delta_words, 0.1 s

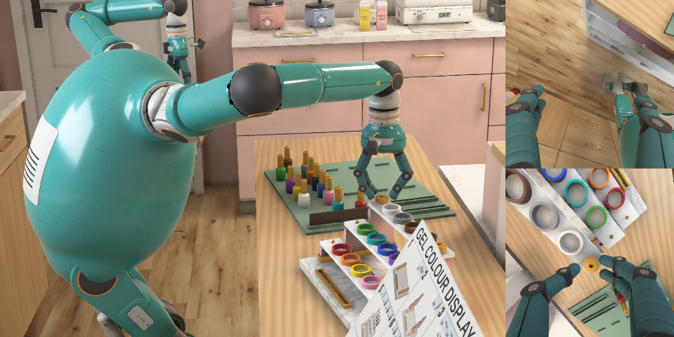R 242 592 1459, 1 100 0, -92 1 39, 27, tips 0 -23 145, 12 22 147, -12 22 146. L -229 532 2169, 0 100 0, 42 0 -91, 126, tips 0 75 145, 12 -74 147, -12 -74 147. Base. Camera 750, -1 34 94, 100 4 0

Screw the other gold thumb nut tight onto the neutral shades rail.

R away 1 ccw 28 open 1t500501500i500499500m500499500 L right 0 B500500500
